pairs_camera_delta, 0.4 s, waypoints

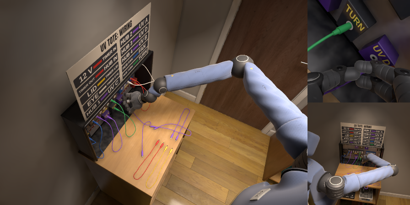R -187 10 1323, -64 17 75, -15 -98 10, 0, tips 0 -9 159, 15 2 158, -15 5 160. Base. Camera 1132, 7 -61 -79

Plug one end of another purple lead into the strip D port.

position x=+1 y=+0 z=-1 rotation rx=-0.5 ry=+0.2 rz=+0.5 grip=+1 thumb thumb_x=+0 thumb_y=+5 thumb_z=-3 index index_x=+0 index_y=+0 index_z=+0 middle middle_x=+0 middle_y=-3 middle_z=-2 | base forward=+0 left=+0 turn_left=+0.0
